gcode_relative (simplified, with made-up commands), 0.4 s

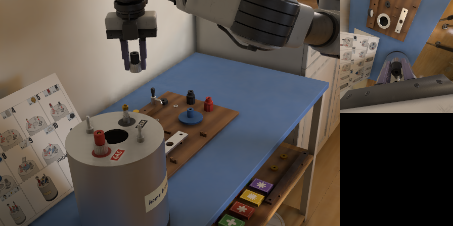R 687 162 350, 0 0 -100, -93 -38 0, 27. Base. Camera 215 1001 776, 36 -78 -51, -92 -39 -5

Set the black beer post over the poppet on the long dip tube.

G91 G1 X-16.3 Y68.2 Z3.0 A0.1 B0.1 C15.8 S0.3
